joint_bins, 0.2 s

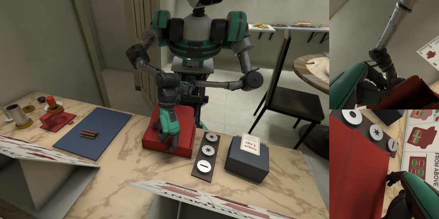R joints 81 15 -68 59 53 -78 -18, 657 -102 71, 1 -50 -87, 62 69 -39, 94, tips 16 -4 124, 25 106 123, 6 102 125, -10 41 66, -22 39 59. L joints 47 25 -81 112 -60 -72 90, 505 -60 136, 89 -16 -42, -41 7 -91, 0, tips 15 -44 124, 24 -51 126, 6 -51 125, -10 -40 63, -21 -40 57. Torso joints 223. Base. Camera 1052 -20 512, -78 -13 -61, -16 99 0

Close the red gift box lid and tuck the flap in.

128 128 128 128 128 128 128 249 128 128 128 127 128 128 128 128 128 128 128 128 128 128 128 125 127 122 116 107 127 144 0 128 128 128 128 128 128 128 128 128 128 128 128 128 128 128 128 128 128 128
